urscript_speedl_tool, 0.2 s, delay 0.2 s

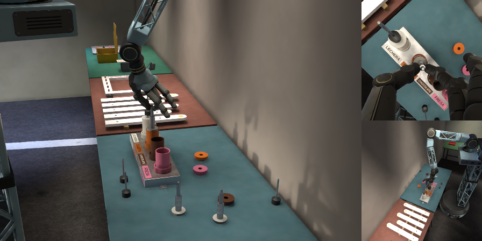R -121 570 1582, 23 93 29, 85 -5 -53, 6, tips 0 -15 175, 30 94 176, 0 15 177, -30 96 176. Camera 1576, 0 37 93, 100 -1 0

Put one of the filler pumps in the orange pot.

speedl(in_tool([-0.047, -0.007, 0.111, 0.00, 0.00, 0.00]), a=5)
rq_move(255)
set_thumb([0.000, 0.000, 0.000])
set_index([0.000, 0.000, 0.000])
set_middle([0.000, 0.000, 0.000])
set_ring([0.000, 0.000, 0.000])
